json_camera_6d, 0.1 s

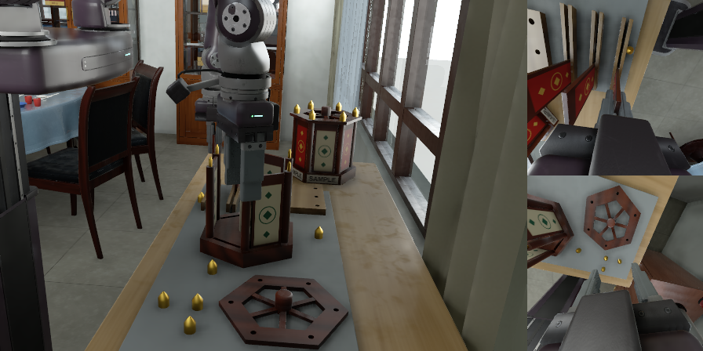R -30 11 690, -4 95 32, 37 31 -87, 58. L -124 -70 1242, -4 94 33, -100 -6 5, 10. Base. Camera 471, 4 -94 -32
{"right": {"position": [-0.030, 0.011, 0.690], "rotation": [0.928, -0.089, 0.363, 0.372, 0.314, -0.873], "gripper": 0.058}, "left": {"position": [-0.124, -0.070, 1.242], "rotation": [-0.063, 0.323, -0.944, -0.997, -0.061, 0.046], "gripper": 0.010}, "base": [0.000, 0.000, 0.000]}

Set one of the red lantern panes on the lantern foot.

{"right": {"position": [-0.030, 0.012, 0.690], "rotation": [0.928, -0.089, 0.363, 0.372, 0.314, -0.873], "gripper": 0.058}, "left": {"position": [-0.123, -0.070, 1.243], "rotation": [-0.063, 0.323, -0.944, -0.997, -0.061, 0.046], "gripper": 0.000}, "base": [0.000, 0.000, 0.000]}
